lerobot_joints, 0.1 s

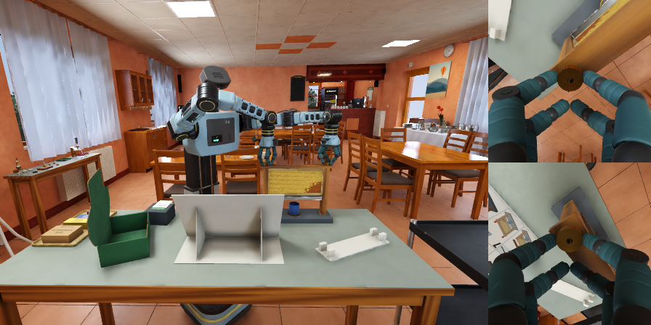R joints 124 3 -115 93 -55 69 156, 406 52 305, 0 0 -100, -17 99 0, 26, tips 18 -21 131, 19 21 131, -19 8 127, -19 -8 127. L joints 96 32 -92 52 -87 94 -157, 614 282 305, 0 0 -100, -100 -4 0, 25, tips 19 21 131, 19 -20 131, -19 -8 127, -19 8 127. Torso joints 809. Base. Camera 1137 -830 590, -69 68 -24, 70 71 -2
{"right_j1.pos": 123.8, "right_j2.pos": 2.8, "right_j3.pos": -115.3, "right_j4.pos": 92.7, "right_j5.pos": -55.0, "right_j6.pos": 69.0, "right_j7.pos": 155.7, "right_grip.pos": 23, "right_thumb_x.pos": 18.1, "right_thumb_y.pos": -20.7, "right_thumb_z.pos": 130.9, "right_index_x.pos": 18.6, "right_index_y.pos": 21.0, "right_index_z.pos": 130.9, "right_middle_x.pos": -18.6, "right_middle_y.pos": 8.1, "right_middle_z.pos": 127.3, "right_ring_x.pos": -18.6, "right_ring_y.pos": -8.1, "right_ring_z.pos": 127.1, "left_j1.pos": 96.4, "left_j2.pos": 32.1, "left_j3.pos": -92.2, "left_j4.pos": 52.1, "left_j5.pos": -86.6, "left_j6.pos": 94.2, "left_j7.pos": -157.4, "left_grip.pos": 22, "left_thumb_x.pos": 18.6, "left_thumb_y.pos": 20.9, "left_thumb_z.pos": 131.0, "left_index_x.pos": 18.6, "left_index_y.pos": -20.4, "left_index_z.pos": 131.4, "left_middle_x.pos": -18.6, "left_middle_y.pos": -7.7, "left_middle_z.pos": 126.8, "left_ring_x.pos": -18.6, "left_ring_y.pos": 8.5, "left_ring_z.pos": 126.9, "t1.pos": 808.8, "forward.pos": 0.0, "left.pos": 0.0, "turn_left.pos": 0.0}

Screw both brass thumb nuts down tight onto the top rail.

{"right_j1.pos": 123.9, "right_j2.pos": 2.7, "right_j3.pos": -115.4, "right_j4.pos": 92.6, "right_j5.pos": -54.9, "right_j6.pos": 69.0, "right_j7.pos": 156.5, "right_grip.pos": 31, "right_thumb_x.pos": 18.1, "right_thumb_y.pos": -25.8, "right_thumb_z.pos": 130.9, "right_index_x.pos": 18.6, "right_index_y.pos": 26.5, "right_index_z.pos": 130.9, "right_middle_x.pos": -18.6, "right_middle_y.pos": 17.1, "right_middle_z.pos": 128.8, "right_ring_x.pos": -18.6, "right_ring_y.pos": -17.2, "right_ring_z.pos": 128.6, "left_j1.pos": 96.4, "left_j2.pos": 31.9, "left_j3.pos": -92.2, "left_j4.pos": 51.8, "left_j5.pos": -86.6, "left_j6.pos": 94.1, "left_j7.pos": -158.6, "left_grip.pos": 31, "left_thumb_x.pos": 18.6, "left_thumb_y.pos": 26.4, "left_thumb_z.pos": 131.0, "left_index_x.pos": 18.6, "left_index_y.pos": -25.9, "left_index_z.pos": 131.4, "left_middle_x.pos": -18.6, "left_middle_y.pos": -16.8, "left_middle_z.pos": 128.8, "left_ring_x.pos": -18.6, "left_ring_y.pos": 17.6, "left_ring_z.pos": 128.9, "t1.pos": 808.8, "forward.pos": -0.1, "left.pos": -0.2, "turn_left.pos": 0.0}
